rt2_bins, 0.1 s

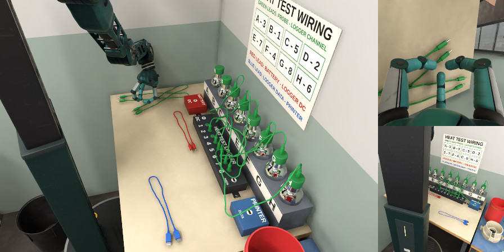R 290 272 35, -47 -13 -87, -65 72 24, 20, tips 0 -18 137, 16 9 137, -16 9 137. Base. Camera -55 -745 797, 39 65 -65, 86 -51 1

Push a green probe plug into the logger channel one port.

0 128 128 128 128 128 128 219 128 128 128 128 128 128 128 128 128 128 128 128
